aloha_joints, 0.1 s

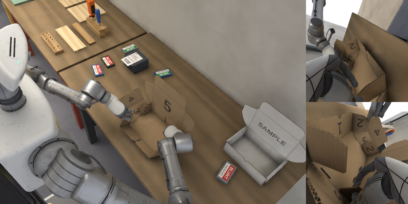R joints 34 49 -61 108 52 -36 -38, 596 -137 41, 44 2 -90, -1 100 1, 0, tips 19 44 121, 25 57 124, 7 48 68, -11 47 60. L joints 14 45 -55 132 15 -51 -22, 474 100 91, 57 2 -82, -7 100 -2, 10, tips 17 -32 122, 18 -70 123, 7 -47 80, -11 -44 71. Torso joints 794. Base. Camera 61 -603 1176, 41 49 -77, 79 -61 3
[0.237, 0.782, -0.968, 2.307, 0.267, -0.897, -0.376, 0.10, 0.017, -0.032, 0.122, 0.018, -0.070, 0.123, 0.007, -0.047, 0.080, -0.011, -0.044, 0.071, 0.598, 0.857, -1.073, 1.891, 0.915, -0.634, -0.657, 0.00, 0.019, 0.044, 0.121, 0.025, 0.057, 0.124, 0.007, 0.048, 0.068, -0.011, 0.047, 0.060, 0.794, 0.000, 0.000, 0.000]

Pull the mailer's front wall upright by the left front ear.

[0.221, 0.768, -0.972, 2.280, 0.244, -0.879, -0.380, 0.05, 0.017, -0.036, 0.122, 0.018, -0.066, 0.123, 0.007, -0.047, 0.081, -0.011, -0.044, 0.071, 0.599, 0.854, -1.078, 1.884, 0.922, -0.632, -0.663, 0.00, 0.019, 0.056, 0.116, 0.021, 0.049, 0.119, 0.007, 0.048, 0.068, -0.011, 0.047, 0.060, 0.794, 0.000, 0.000, 0.000]
